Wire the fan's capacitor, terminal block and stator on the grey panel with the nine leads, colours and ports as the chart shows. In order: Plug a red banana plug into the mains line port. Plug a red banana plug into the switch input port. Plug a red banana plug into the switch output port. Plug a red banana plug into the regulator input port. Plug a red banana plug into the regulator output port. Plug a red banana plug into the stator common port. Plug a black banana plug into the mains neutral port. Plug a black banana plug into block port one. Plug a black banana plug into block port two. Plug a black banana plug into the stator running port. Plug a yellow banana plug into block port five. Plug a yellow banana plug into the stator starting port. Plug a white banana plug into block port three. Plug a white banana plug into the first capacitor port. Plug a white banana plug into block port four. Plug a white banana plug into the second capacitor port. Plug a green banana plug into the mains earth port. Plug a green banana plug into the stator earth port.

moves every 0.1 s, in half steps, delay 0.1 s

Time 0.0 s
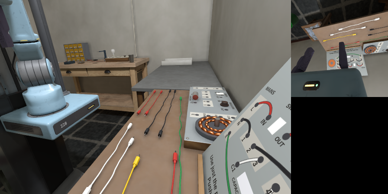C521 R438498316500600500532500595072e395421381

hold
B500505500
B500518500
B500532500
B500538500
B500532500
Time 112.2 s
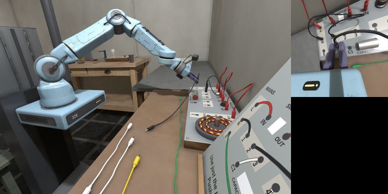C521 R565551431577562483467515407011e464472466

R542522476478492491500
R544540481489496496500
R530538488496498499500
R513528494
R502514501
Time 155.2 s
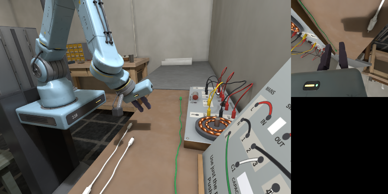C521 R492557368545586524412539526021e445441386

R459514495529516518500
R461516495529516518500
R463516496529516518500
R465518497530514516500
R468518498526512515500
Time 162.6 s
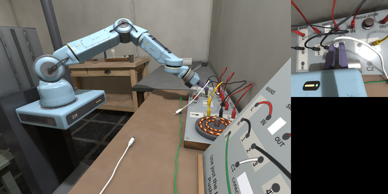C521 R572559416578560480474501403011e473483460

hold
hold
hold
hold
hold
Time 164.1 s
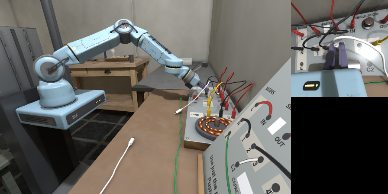C521 R572559416578560480474501403011e473483460

hold
hold
hold
hold
hold
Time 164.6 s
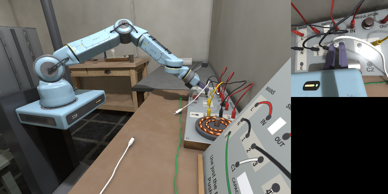C521 R572559416578560480474501403011e473483460

hold
hold
hold
hold
hold
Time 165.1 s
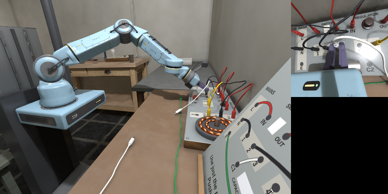C521 R572559416578560480474501403011e473483460

hold
hold
hold
hold
hold
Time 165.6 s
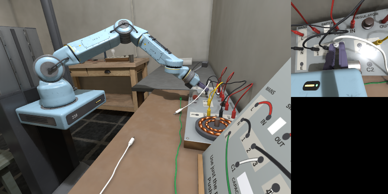C521 R572559416578560480474501403011e473483460

R500502500
R500510500498500499500
R502516501496500499500
R502516501
R500514500
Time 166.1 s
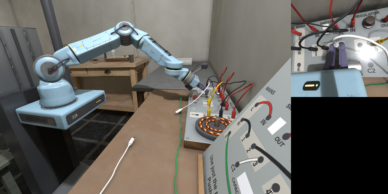C521 R572562416578559479474499403011e473486461

R500514500
R500514500
R500512500499500502500
hold
hold
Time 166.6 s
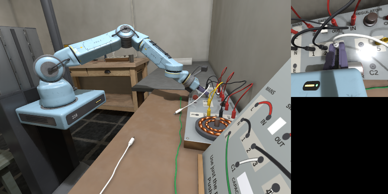C521 R572564416578559478474499403011e474489463

hold
R500512500
R500520500
R500526500
R500528500
R500522500
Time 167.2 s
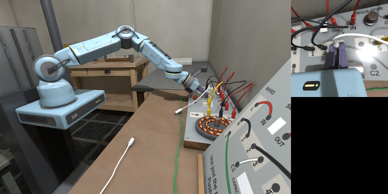C521 R572565416578558478474499403011e474491463

hold
hold
R500512500
R500504500
R500500500
R500498500
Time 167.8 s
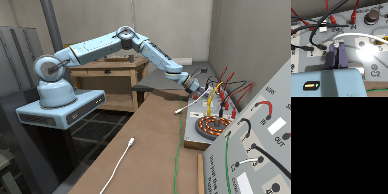C521 R572566416578558478474499403011e474491463

hold
hold
R500498500500500500510
hold
hold
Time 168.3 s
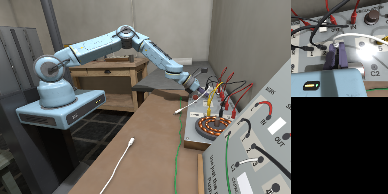C521 R572566416578559478474499403012e474490463

hold
R488492502
R470480505502498501500
R457466511503490503500
R452460518507480509500
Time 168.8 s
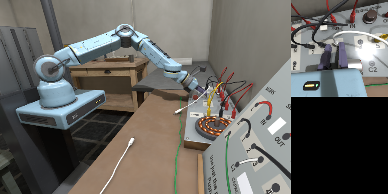C521 R569563416578559479475499403021e472488464

R450460519510474513500
R449462514512472518500
R448470505513472522500e482414426
R451480489513474527500e488432422
R456496474509478532500e497456426
